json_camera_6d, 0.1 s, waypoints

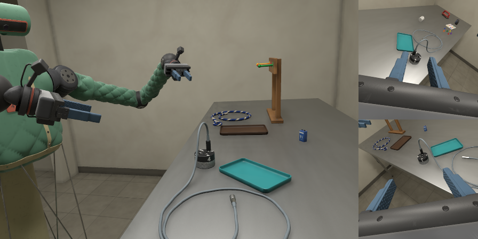R -226 -17 628, 80 18 57, 52 25 -81, 92. L 21 -176 1041, 32 50 -80, -94 7 -34, 38. Camera 359, -8 -97 -23
{"right": {"position": [-0.226, -0.017, 0.628], "rotation": [0.293, -0.950, -0.108, 0.522, 0.253, -0.815], "gripper": 0.092}, "left": {"position": [0.021, -0.176, 1.041], "rotation": [0.116, -0.864, -0.491, -0.939, 0.066, -0.337], "gripper": 0.038}}

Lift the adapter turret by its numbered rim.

{"right": {"position": [-0.167, 0.002, 0.680], "rotation": [0.420, -0.902, -0.102, 0.452, 0.305, -0.838], "gripper": 0.092}, "left": {"position": [0.039, -0.149, 0.962], "rotation": [0.004, -0.761, -0.649, -0.984, 0.112, -0.137], "gripper": 0.038}}
